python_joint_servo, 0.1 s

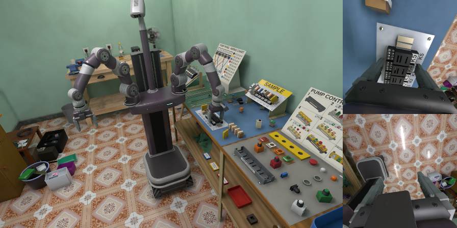R joints 60 10 22 103 0 45 -60, 241 -497 141, 0 0 -100, 0 -100 0, 94. L joints 24 21 30 102 0 32 156, 365 327 27, -9 -4 -99, 0 -100 4, 84. Torso joints 636. Base. Camera 1386 -256 776, -83 22 -51, 31 94 -10
right.servo_j([1.041, 0.167, 0.389, 1.793, -0.001, 0.794, -1.041])
right.gripper.move(0.094)
left.servo_j([0.425, 0.374, 0.527, 1.777, -0.006, 0.563, 2.719])
left.gripper.move(0.084)
torso.move(0.636)
base.move(0.000, 0.000, 0.000)

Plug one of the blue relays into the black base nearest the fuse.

right.servo_j([1.041, 0.167, 0.390, 1.793, -0.001, 0.793, -1.041])
left.servo_j([0.428, 0.371, 0.524, 1.777, 0.000, 0.572, 2.710])
